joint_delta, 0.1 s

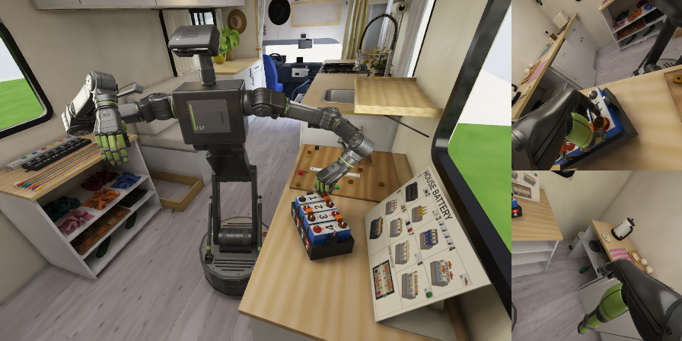R joints 86 62 -46 129 -92 95 -139, 380 -210 382, 0 -1 -100, 92 39 0, 96, tips 15 -12 123, 21 106 124, 4 106 125, -13 107 122, -28 104 102. L joints -34 66 39 99 108 -89 -82, 288 462 133, 1 0 -100, -24 97 0, 15, tips 13 -25 124, 17 -67 126, 7 -44 69, -10 -42 62, -21 -40 56. Torso joints 457. Base. Camera 1005 282 726, -82 -10 -56, -7 100 -7

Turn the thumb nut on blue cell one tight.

Rt500500500 L500500500500500500500489t504490498i499510498m500500500r500500500l500500500 B500500500
